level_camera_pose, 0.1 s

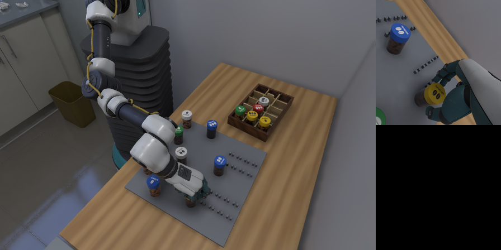R 5 676 361, 1 100 0, 98 -1 -18, 48, tips 15 15 125, 24 79 125, 6 78 125, -10 40 66, -22 39 59. Base. Camera 757, 0 72 69, 100 0 0
R501669340501600500598499482048t500500500i500500500m500500500r500500500l500500500 B500500500

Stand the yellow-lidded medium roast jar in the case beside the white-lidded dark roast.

R501669340500600500598499482042t500505500i500495500m500495500
